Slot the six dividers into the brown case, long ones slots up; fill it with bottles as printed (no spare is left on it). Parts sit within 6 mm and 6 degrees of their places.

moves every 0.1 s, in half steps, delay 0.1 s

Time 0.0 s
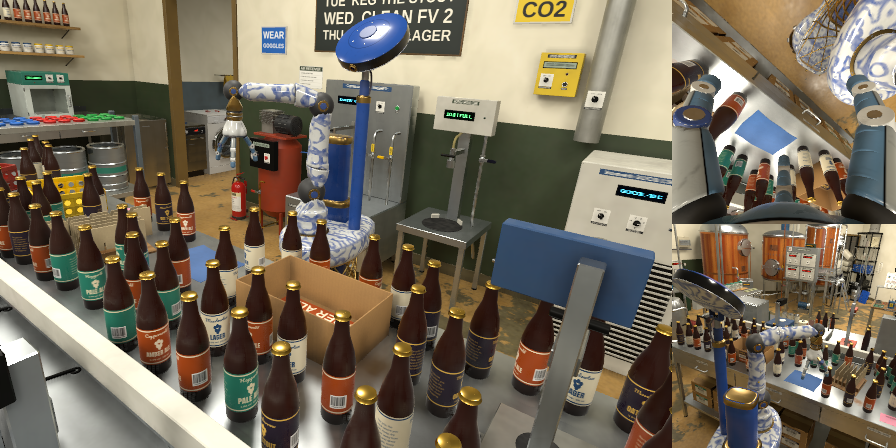C521 R404587644500600500592500460142t500418647i571541647m429541647e484534661

hold
R500494500
R500482500e500482500
R500466500e500464500
R500452500e500454500
R500446500e499456499
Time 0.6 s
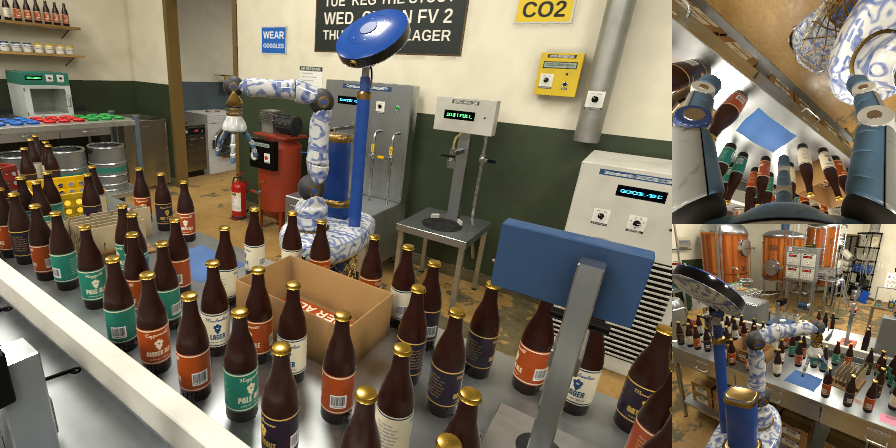C521 R404582644500600500592500460142t500418647i571541647m429541647e484530661

R500448500e499456499
R500454500e499456501
R500458500e499458501
R500460500e500458500
R500470500e501458499
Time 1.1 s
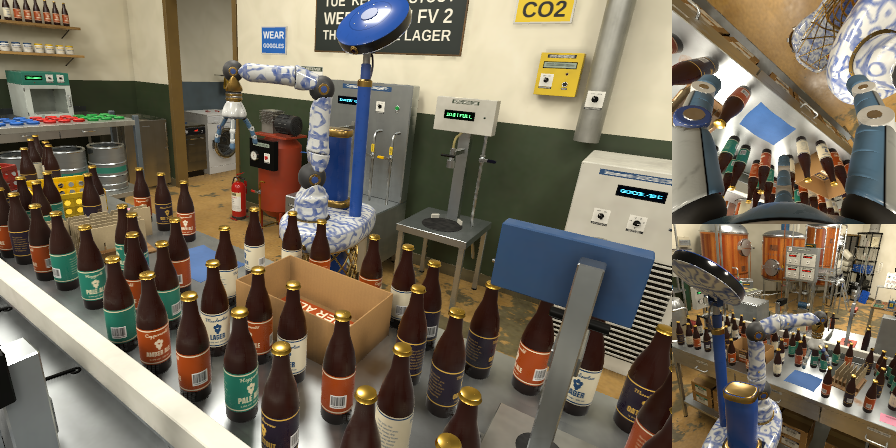C521 R404569644500600500592500460142t500418647i571541647m429541647e483519661

Re503472500
hold
hold
hold
hold
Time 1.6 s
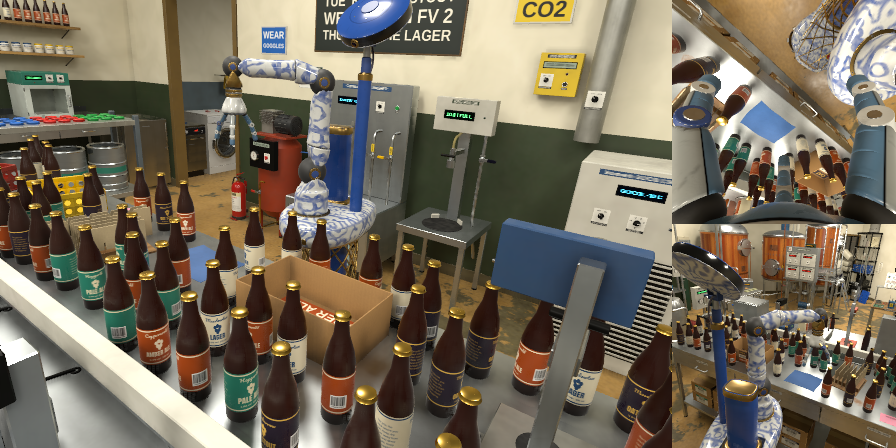C521 R404567644500600500592500460142t500418647i571541647m429541647e484513661

R494506472t500503500i498499500m502499500
R487512442t500508500i493496500m507496500
R480520412500502500500t500512500i490494500m510494500
R475522400500506500500t500510500i491495500m509495500
R475524391500506500500t500508500i491495500m509495500
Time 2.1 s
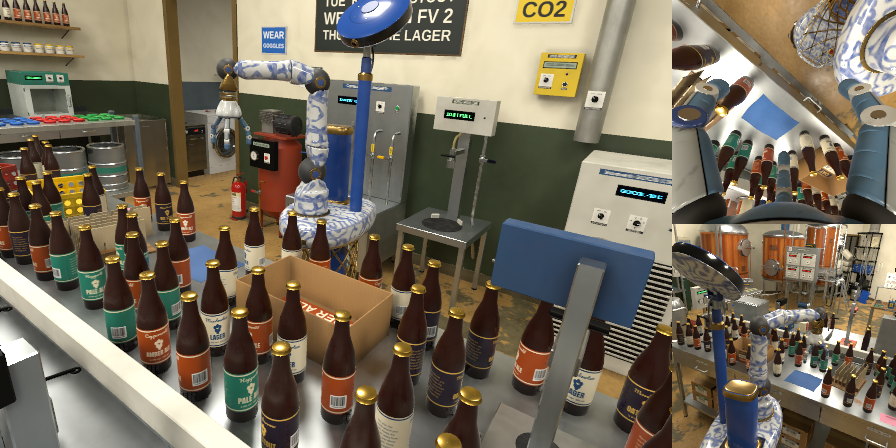C521 R401570631500600500591500459126t500429647i562536647m438536647e479513659

R475524391499506501500t500506500i491495500m509495500
R477526390499506501500t500505500i491495500m509495500
R477526390499506501500t500505500i491495500m509495500
R475526391499506501500t500507500i491495500m509495500
R475524391497508500500t500508500i491494500m509494500
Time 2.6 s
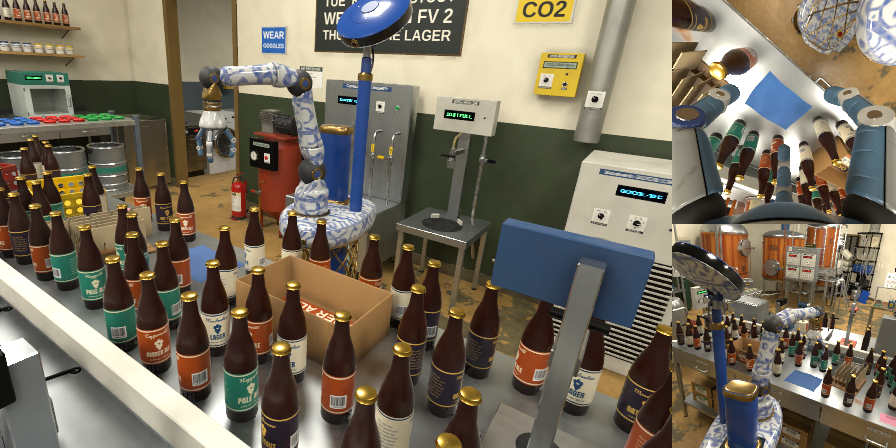C521 R395576602500600501589501454099t500439647i548528647m452528647e463514650

R475524388497508500500t500508500i490494500m510494500
R474526390499506501500t500508500i490494500m510494500
R474526390499506501500t500508500i489494500m511494500
R475526391499506501500t500508500i489494500m511494500
R475524391499506501500t500511499i489494499m511494499
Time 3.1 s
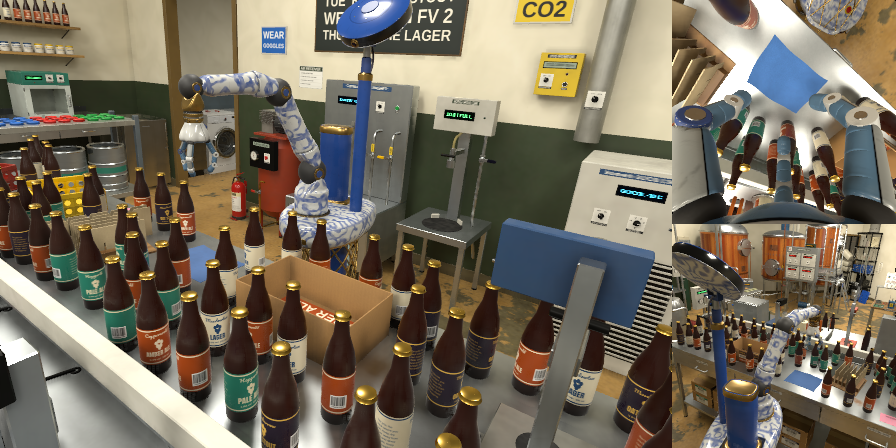C521 R388583573500600501586500448067t500452647i533519647m467519647e446523634

R477524398499506501500t500512499i489493499m512493499
R483520418t500512500i489494500m511493500
R486514441497502500500t500511500i490494500m510494500
R491506469t500511500i496498500m505497500
Rt500512500i496498500m504498500
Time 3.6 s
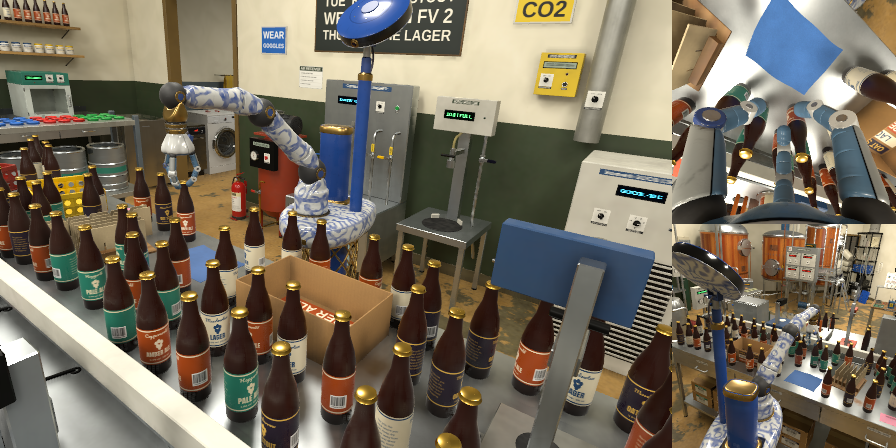C521 R384588552501600501584500446031t500470647i518510647m483510647e435539615

Rt500506500i498499499m502499499
Rt500506497i488493495m511494495
Rt500502500i499499500m501500500
Rt500503499i498499499m502499499
Rt500511496i489494493m511493493 B501497499
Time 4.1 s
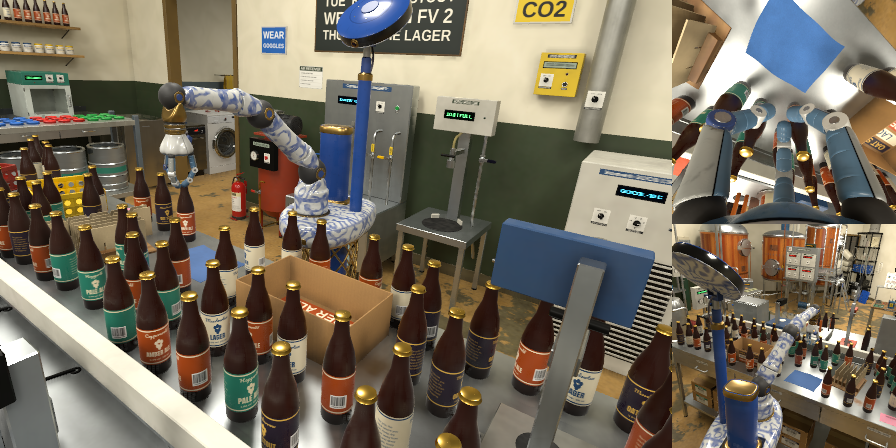C521 R383588552500600500584500446015t500480646i512507645m489507645e434540614

Rt500502501i503502501m497502501 B503489495
Rt500502500i497498499m503498499 B506477489
Rt500496503i508505504m492505504 B509465483
B512455479
B514446475
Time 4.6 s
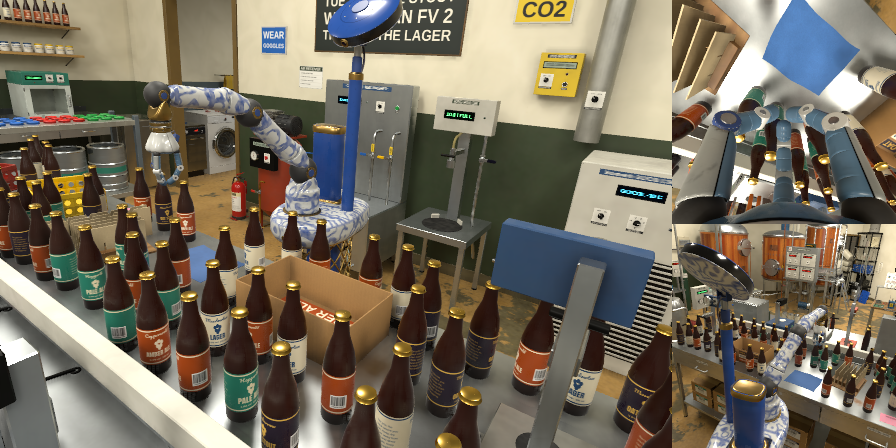C521 R364588559500600500581500442014t500484646i513507645m487507645e417540619

B515440472
B515436470
B515436469
B516437470
B515442473
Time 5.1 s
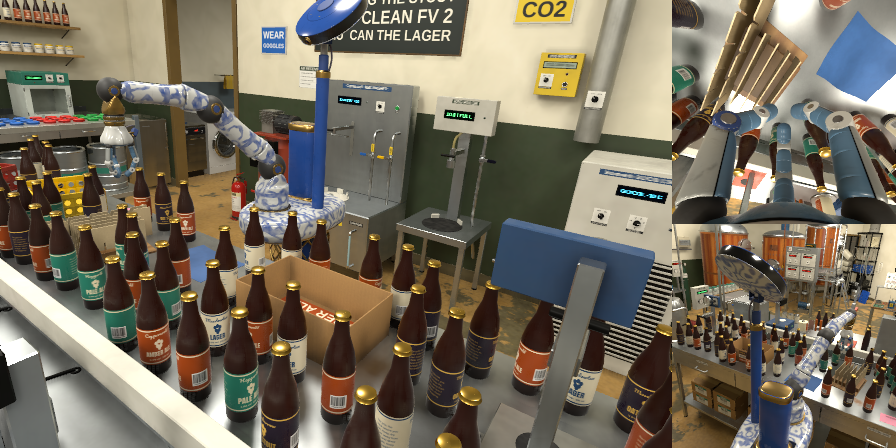C521 R320588578500600500575500434018t500483647i515509646m485508646e379540632

B513449477
B510457480
B508470485
B505482491
hold
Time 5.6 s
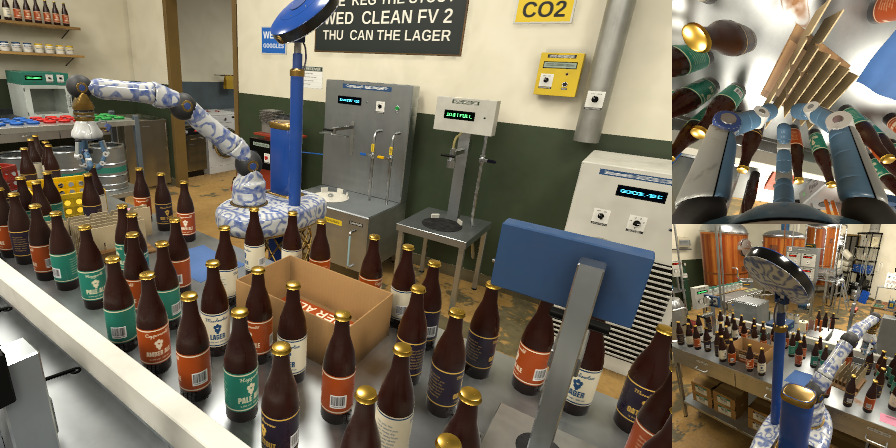C521 R295588592501600500570499429018t500483647i515509646m485508646e359540641

hold
hold
hold
hold
hold
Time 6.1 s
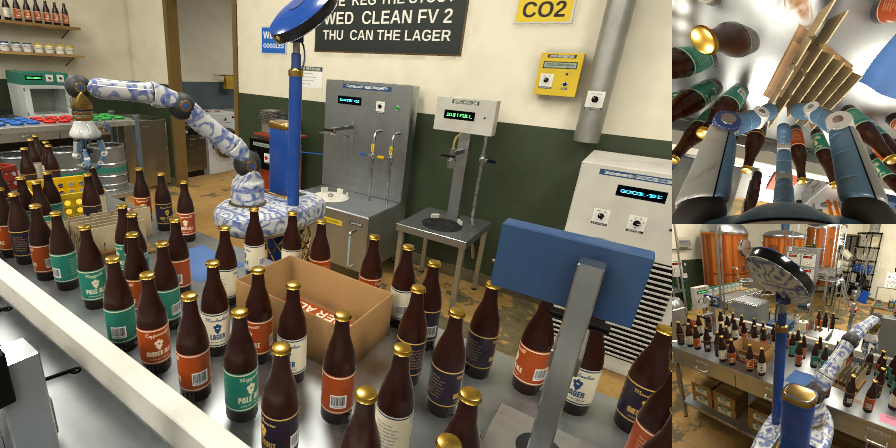C521 R294588592500600500570500429018t500483647i515509646m485508646e357540642

R503524500
R506550497
R508572497
R510586496
R508588497
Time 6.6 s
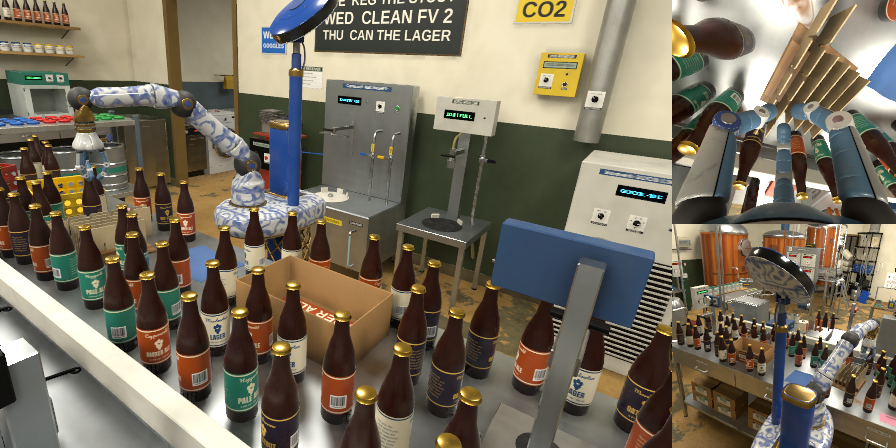C521 R296600592501600500570500429018t500483647i515509646m485508646e358538644

R508584497
R506568497
R504546499499502501500
R501524501
hold
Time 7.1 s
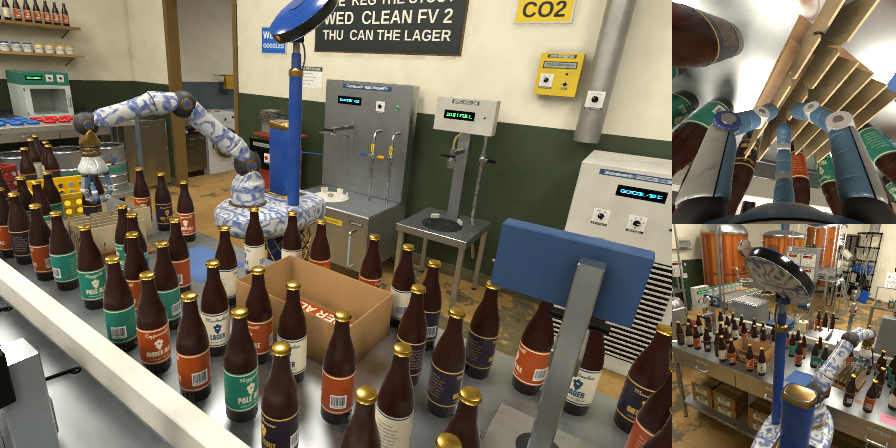C521 R297617591500600500570500428019t500483647i515509646m485508646e358539644

hold
hold
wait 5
R497518500503500500500
R497536500
R499544499
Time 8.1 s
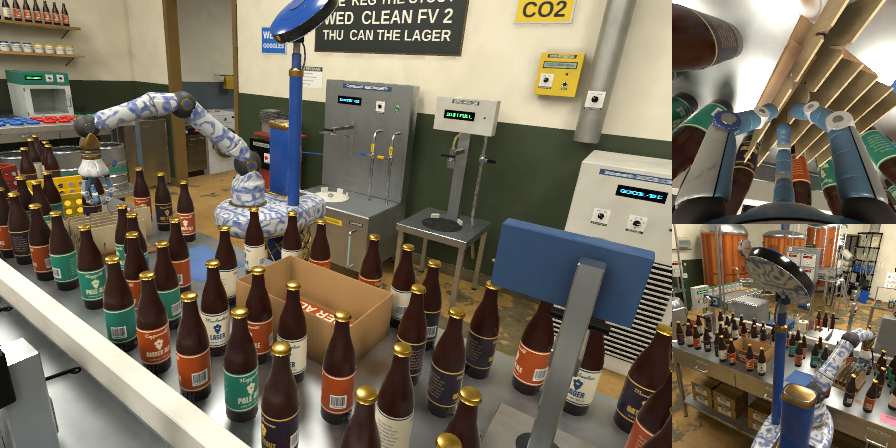C521 R297620591500600501570500428019t500483647i515509646m485508646e358539643

R501540501
R501534501
R500532500
R500520500
hold
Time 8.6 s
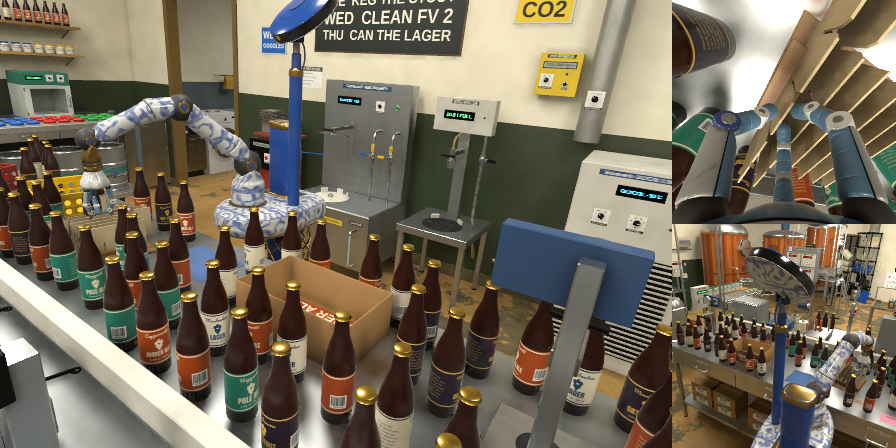C521 R297630591500600501570501428019t500483647i515509646m485508646e356542642

hold
hold
Rt500503500i498499500m502499500
Rt500505500i496498500m504498500
Rt500505500
Rt500505500i496498500m504498500
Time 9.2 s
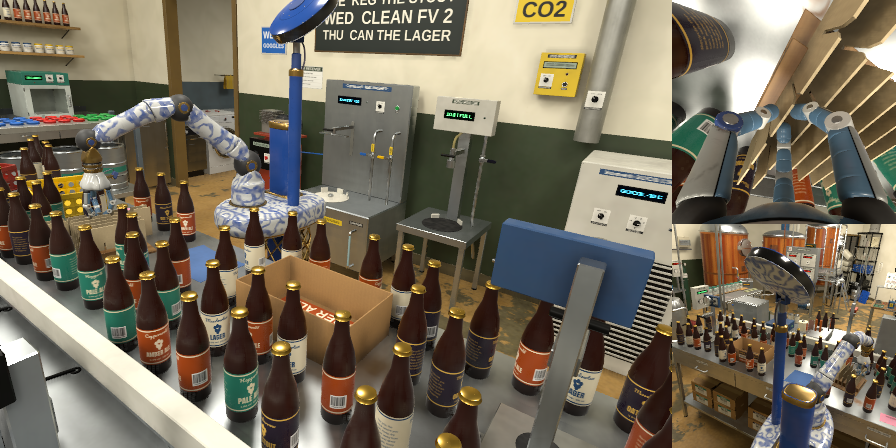C521 R297630591500600501570501428014t500485647i514508646m487508646e356542642

Rt500505500i496498500m504498500
Rt500505500i496498500m504498500
Rt500500499i500499500m504497500
Rt500499499m505496499
Rm506496499
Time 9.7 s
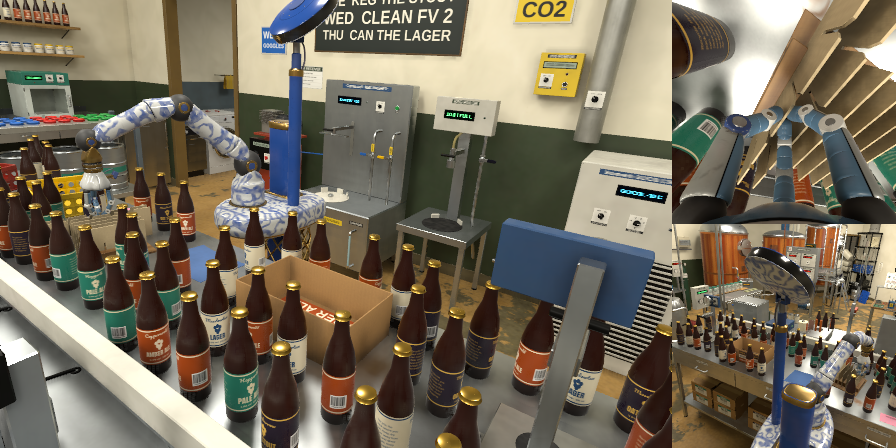C521 R297630591500600501570501428006t500490647i510507647m491506647e356542642

Rt500507498i493496497m506496496
Rt500515493i483491490m515491489
Rt500522487i476486482m522486480
Rt500522486i477485481m524484479
Rt500521487m523485481
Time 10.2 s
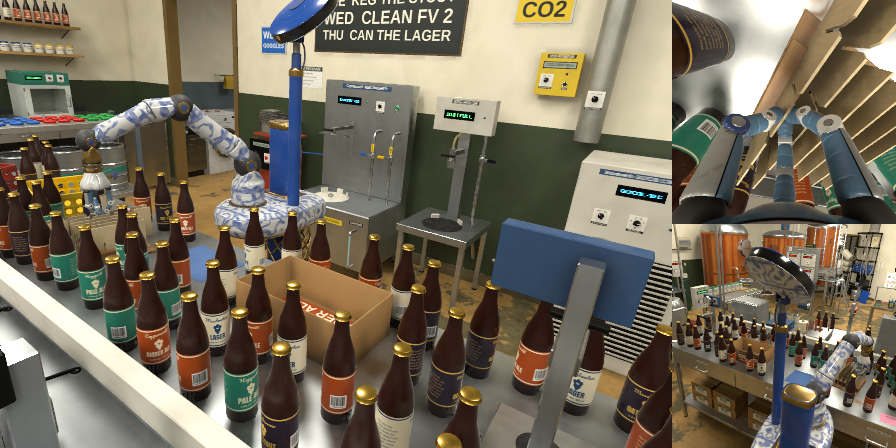C521 R297630591500600501570501428000t500491646i506505645m495505646e356542642

Rm522485481
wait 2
R497478503
R496454504
R494430506
R494414506
R500400503
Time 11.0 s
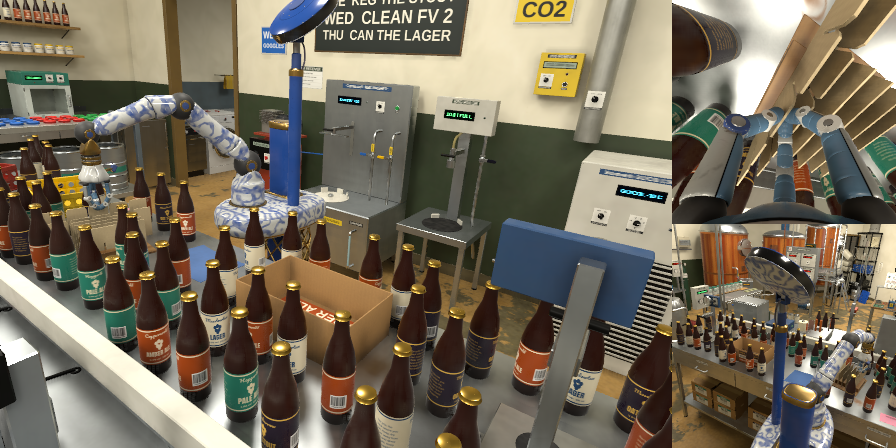C521 R296622592500600501570501428000t500491646i506505645m496505645e357540643

R508394500
R524400493500504500500
R538410487500510500500
R549430481501522499500
R556448477500532497500
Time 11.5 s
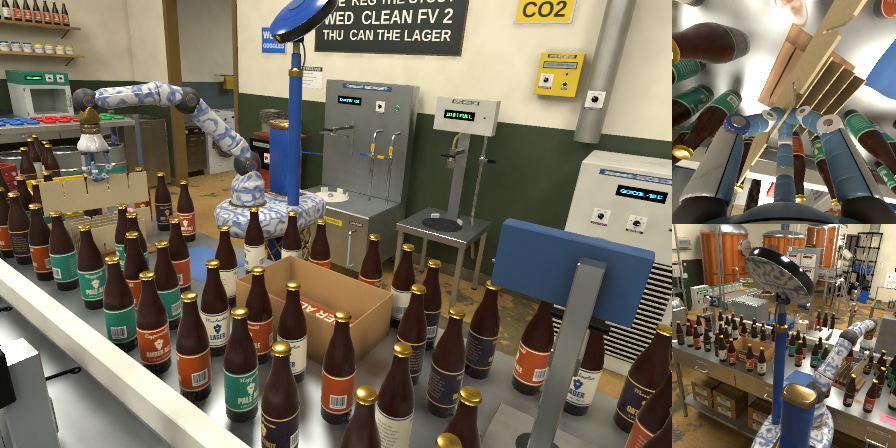C521 R300596591499600500567501426000t500491646i506505645m496505645e362534645

R564460473500538497500
R572462470500538497500
R578466467501538499500
R580470464501538499500
R585472463500538497500
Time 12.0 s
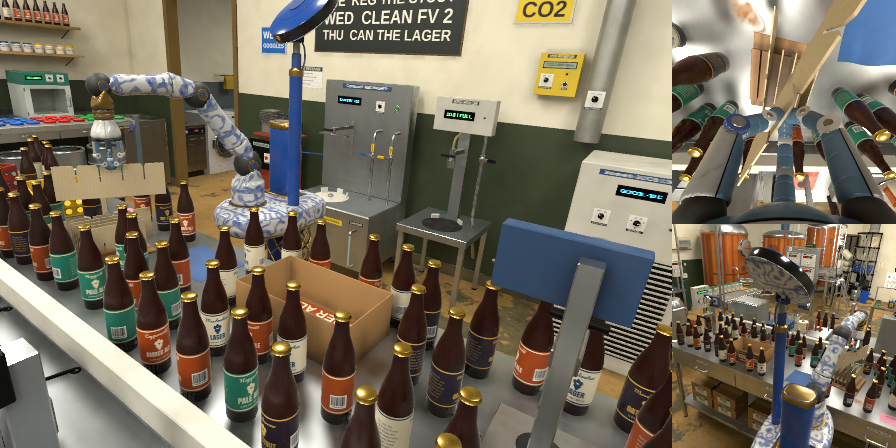C521 R317585584501600500540500408000t500491646i506505645m496505645e372529643

R587474460499538499500
R592476459499538499500
R593476460501538499500
R595478459501538499500
R595480459500538497500
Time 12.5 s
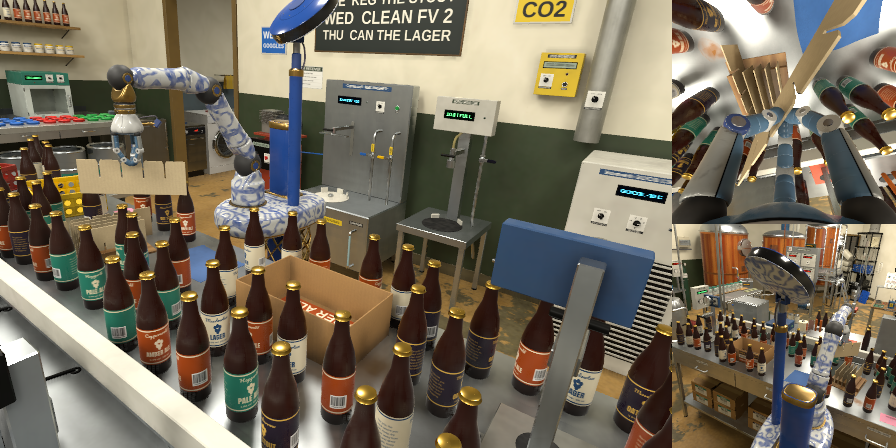C521 R341578573502600500507500400000t500491646i506505645m496505645e383525642

R596482457499538499500
R597480456499538499500m521485482
R597480456499538499500
R597482456500538497500
R599484457500538497500
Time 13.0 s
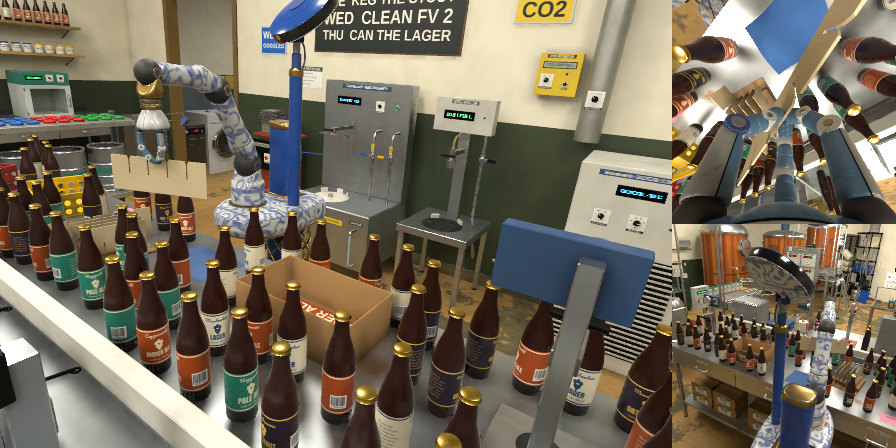C521 R366573562502600499472500404000t500491646i506505645m495505645e392524638

R599484457501538499500
R596482457500532500500
R592484459499526499500
R573488466499516499500t500522486
R551492477
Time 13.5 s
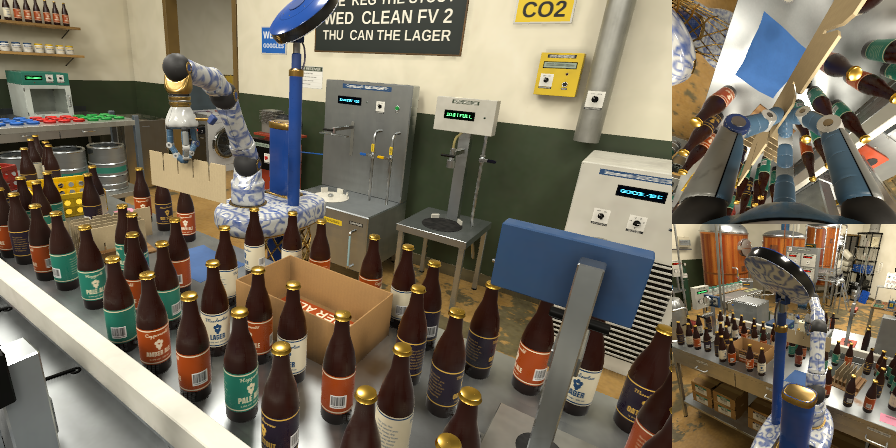C521 R392569550503600499445500417000t500491646i506505645m495505645e400528629

R527496490
R508498497
hold
Rm521486483
hold
